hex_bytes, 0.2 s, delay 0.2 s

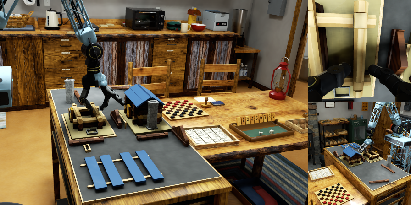R -241 598 1458, 7 100 3, 93 -7 35, 31, tips 0 -28 175, 30 124 157, 0 26 178, -30 125 157. Camera 1564, 2 36 93, 100 -7 0

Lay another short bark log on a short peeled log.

7548ED6B88277E09B0CB7800800800800800800800800800800800800
